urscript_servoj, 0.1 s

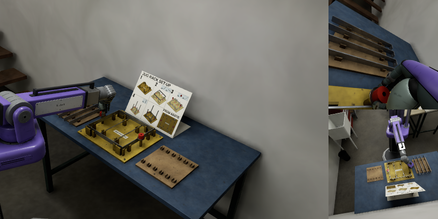R joints -22 79 71 36 -64 -72, 551 312 75, -1 0 -100, 15 99 -1, 24, tips 14 27 122, 21 65 123, 4 66 123, -13 59 120, -27 61 107. Torso joints 698. Base. Camera -5 -1280 1105, 46 73 -50, 87 -49 9
servoj([-0.3791, 1.3717, 0.071, 0.6224, -1.1099, -1.2504])
rq_move(191)
set_thumb([0.014, 0.027, 0.122])
set_index([0.021, 0.065, 0.123])
set_middle([0.004, 0.066, 0.123])
set_ring([-0.013, 0.059, 0.120])
set_little([-0.027, 0.061, 0.107])
set_torso([0.698])
set_base([0.000, 0.000, 0.0000])

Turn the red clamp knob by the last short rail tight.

servoj([-0.3866, 1.3697, 0.064, 0.6059, -1.0641, -1.1971])
rq_move(232)
set_thumb([0.018, 0.054, 0.111])
set_index([0.020, 0.048, 0.118])
set_middle([0.005, 0.057, 0.120])
set_little([-0.027, 0.062, 0.107])
set_base([0.000, 0.000, 0.0001])
